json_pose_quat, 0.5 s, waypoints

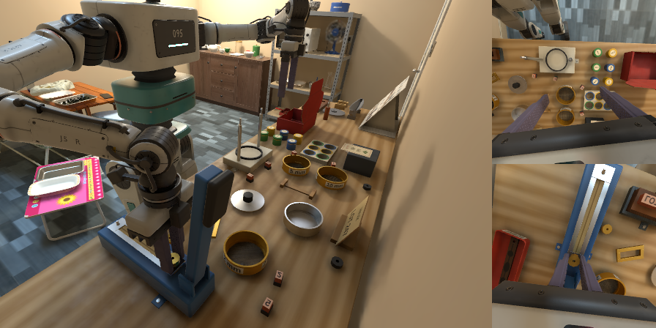R 416 -443 82, 1 0 -100, 2 100 0, 26. L 458 224 296, 0 0 -100, 0 100 0, 128. Base. Camera 662 -696 524, -30 80 -52, 92 38 5
{"right": {"position": [0.416, -0.443, 0.082], "rotation": [0.003, 0.009, 1.000, -0.002], "gripper": 0.026}, "left": {"position": [0.458, 0.224, 0.296], "rotation": [0.000, 0.000, -1.000, 0.000], "gripper": 0.128}, "base": [0.000, 0.000, 0.000]}

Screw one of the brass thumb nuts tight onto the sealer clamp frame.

{"right": {"position": [0.415, -0.443, 0.081], "rotation": [0.029, 0.484, 0.875, 0.009], "gripper": 0.022}}
